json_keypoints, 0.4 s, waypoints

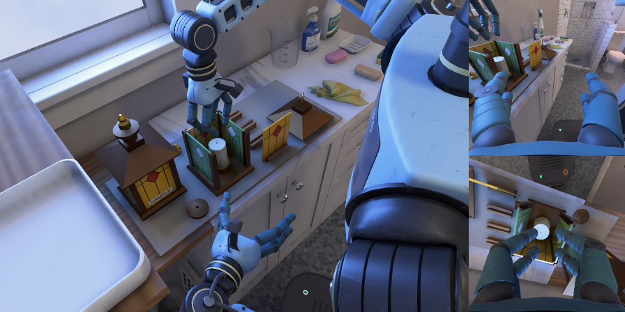R 442 -109 199, -7 2 -100, 13 99 1, 26, tips 18 -21 131, 19 21 131, -19 21 131, -19 -21 131. L 274 55 151, -1 -97 -24, -100 1 0, 112, tips 19 66 131, 19 -66 131, -19 -66 131, -19 66 131. Base. Camera 152 367 700, 30 -59 -74, -92 -40 -6
{"right": {"points": [450.7, -111.0, 318.3, 439.1, -131.8, 198.5, 445.2, -86.5, 198.8], "thumb": [18.5, -20.8, 130.8], "index": [18.6, 21.2, 131.1], "middle": [-18.6, 21.3, 131.3], "ring": [-18.6, -20.8, 131.0]}, "left": {"points": [275.0, 171.6, 179.7, 208.2, 55.6, 151.2, 339.9, 54.5, 151.2], "thumb": [18.6, 66.1, 131.0], "index": [18.6, -66.1, 131.0], "middle": [-18.6, -66.1, 131.0], "ring": [-18.6, 66.1, 131.0]}, "base": [0.0, 0.0, 0.000]}

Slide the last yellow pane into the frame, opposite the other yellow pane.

{"right": {"points": [404.9, -152.0, 318.4, 404.7, -177.7, 198.9, 389.1, -134.6, 198.5], "thumb": [18.5, -21.4, 130.8], "index": [18.6, 20.8, 131.0], "middle": [-18.6, 22.0, 130.9], "ring": [-18.6, -21.3, 131.0]}, "left": {"points": [275.2, 171.2, 179.8, 208.4, 55.3, 151.1, 340.1, 54.2, 151.1]}}
